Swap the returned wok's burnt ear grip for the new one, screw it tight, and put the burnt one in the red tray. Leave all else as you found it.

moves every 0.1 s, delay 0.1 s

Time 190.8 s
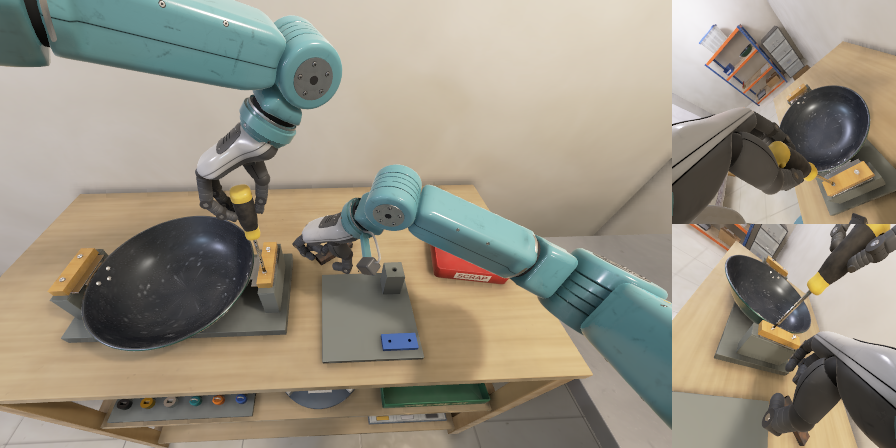C546 R494608327500600500410500543023t516521606i517573608m506544574e582577294 L464569326500600500599500514023t516475625i525436626m506438625e434501290 E497546

L500503501499561500500e466489486
L501503501500562500500
L501503500500562500500
L501503499500562500500e446509481
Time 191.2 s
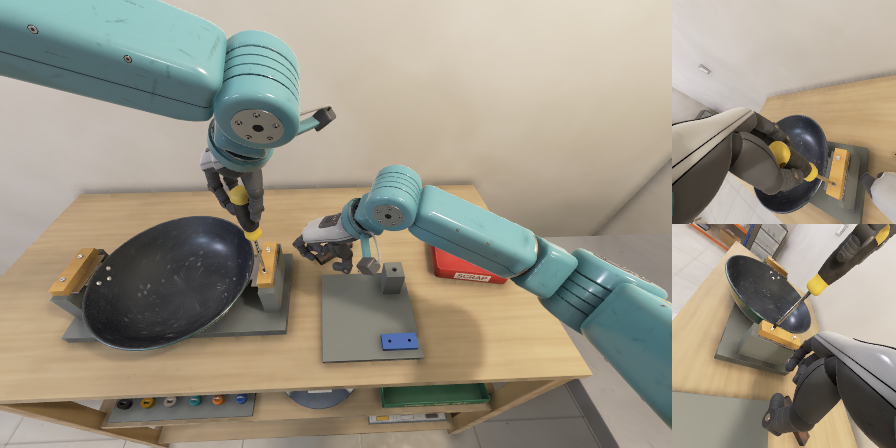C546 R494608328500600500410500543023t516521606i517573608m506544574e582577294 L465570326500600500575500434023t516475625i525436626m506438625e420497284 E497546

L501503499499561500500
L500503499499560500500e448521478
L500503500500557500500
L500503500501552500500
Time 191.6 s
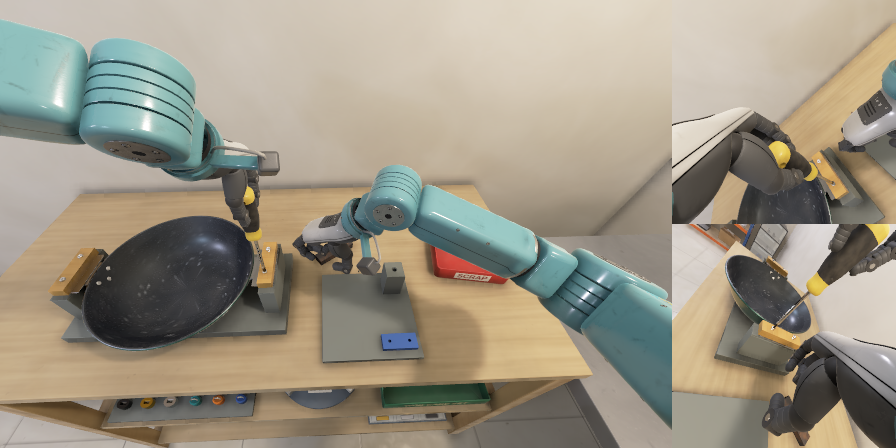C546 R494608327500600500410500543023t516521606i517573608m506544574e582577294 L465570326499600499498499400023t516475625i525436626m506438625e399502276 E497546

L500503500500546499500e476520489
L500503500500543499500
L500503500500543500500e488529503
Re502498501 L500503500500543500500e492542511
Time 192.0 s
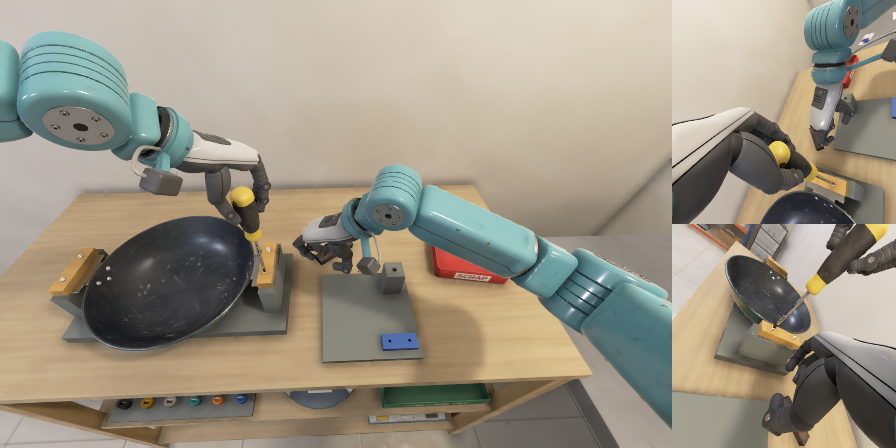C546 R494608328500600500410500543023t516521606i517573608m506544574e582577294 L466570326500600500435500424023t516475625i525436626m506438625e388510271 E497546

Re501498501 L500503500500544500500e498549517
L499503500500549500500e509543522
L499502499499551500500
L500499500499533499500
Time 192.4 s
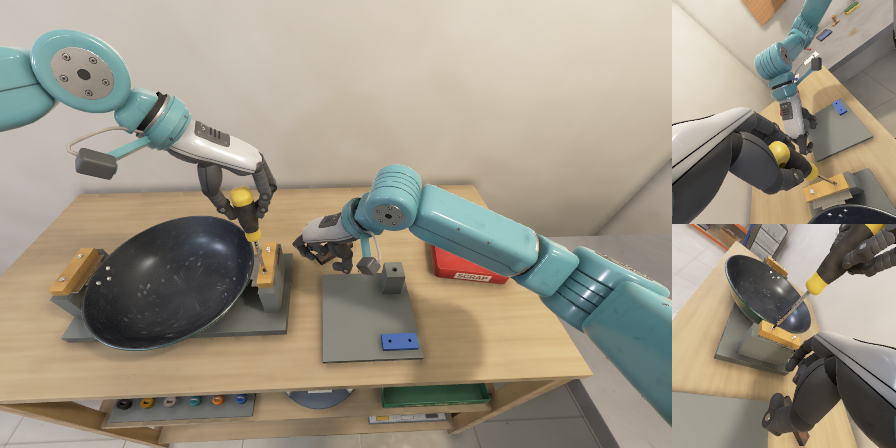C546 R494608327500600500410500543023t516521606i517573608m506544574e582576295 L466570326499600501405500469023t516475625i525436626m506438625e388527277 E497546

L501496500500507499500
L500495500500477500500
L499497500500456500500
L499499500500450500500t501482495m500506498
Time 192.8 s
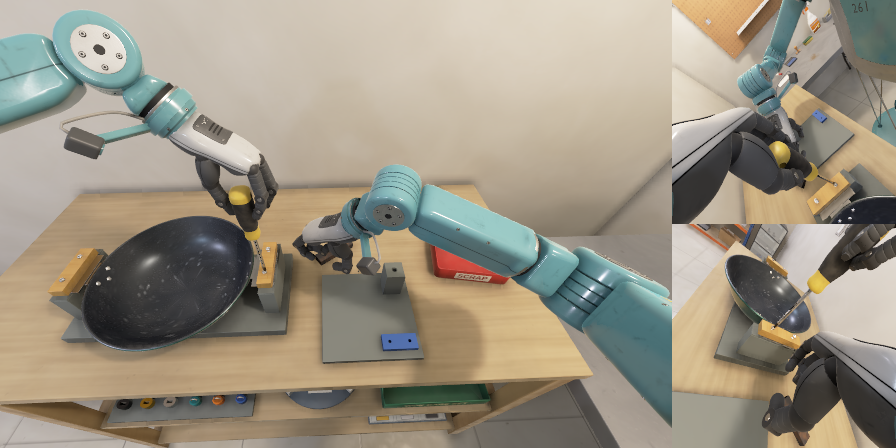C546 R494608327500600500410500543023t516521606i517573608m506544574e582576294 L466569325500600500400500501023t516475625i525436626m506437625e389529279 E497546

L500499500500452499500e490480484
L500499501500453499500
L500499501500452500500
L500500501500452500500e515475506
